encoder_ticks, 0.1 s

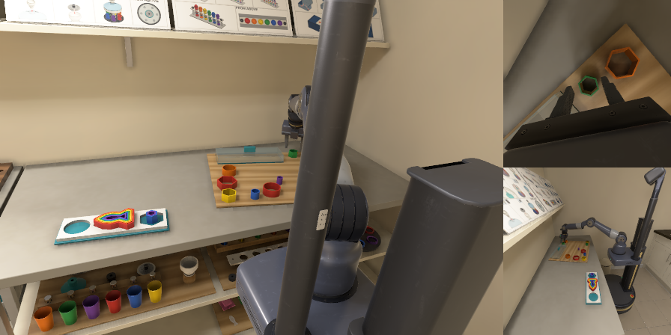R joints 23 72 27 -5 62 15, 734 -309 58, 28 -21 -94, -60 -80 0, 54. Torso joints 514. Base. Camera -360 388 558, 82 -37 -44, -38 -92 7
2313,2869,2351,1989,2748,2222,54,514,0,0,2048

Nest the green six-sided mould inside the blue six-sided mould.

2313,2869,2353,1988,2746,2222,51,514,0,0,2048
